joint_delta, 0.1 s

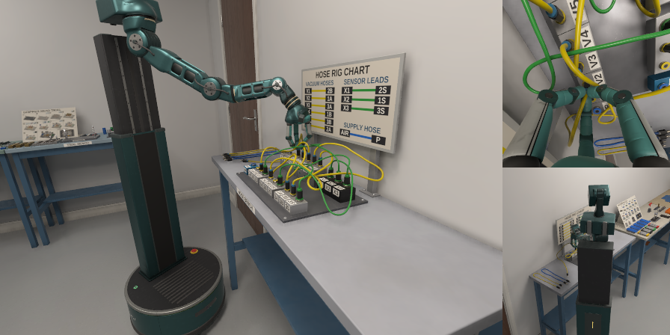R joints -27 50 46 -13 -56 -159, 639 270 996, 2 2 -100, -98 -18 -3, 3, tips 0 -10 151, 8 5 150, -8 5 150. Torso joints 789. Base. Camera 1155 -603 1230, -63 71 -30, 76 65 -6

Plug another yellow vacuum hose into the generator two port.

R499507494501490499497t500503499i496498499m503498499 B500500500
